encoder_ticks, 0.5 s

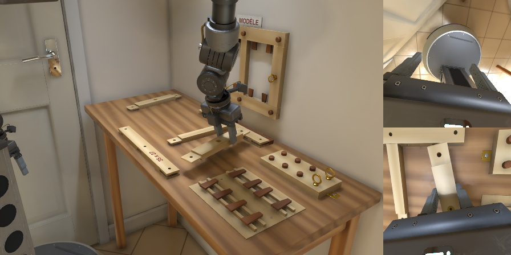R joints 16 83 -87 98 -1 -23 112, 260 -607 854, 31 -13 -94, -40 -92 0, 39. L joints -30 -4 -3 78 -4 -41 3, 140 172 639, 11 -15 -98, 0 -99 15, 110. Torso joints 930. Base. Camera -589 -812 1270, 86 32 -41, 35 -94 0
2233,2989,1058,3164,2039,1787,3323,39,1707,1999,2017,2932,1999,1576,2086,110,930,0,0,2048

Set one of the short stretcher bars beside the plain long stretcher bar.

2291,2971,993,3139,2022,1756,3457,29,1708,1999,2017,2931,1998,1576,2086,110,930,0,0,2048
